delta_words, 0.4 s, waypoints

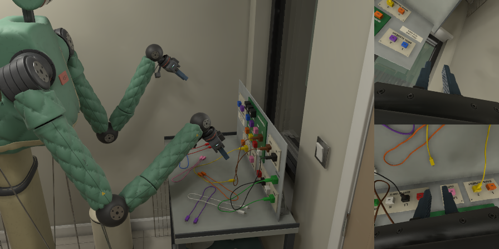R 152 836 1412, 53 84 14, -25 0 97, 23. L -27 616 1844, 71 69 15, -40 20 90, 24. Base. Camera 983, -1 44 90, 100 2 0

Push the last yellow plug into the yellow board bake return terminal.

R right 21 down 90 near 1 tipaway 0 close 17 L right 0 B500500500
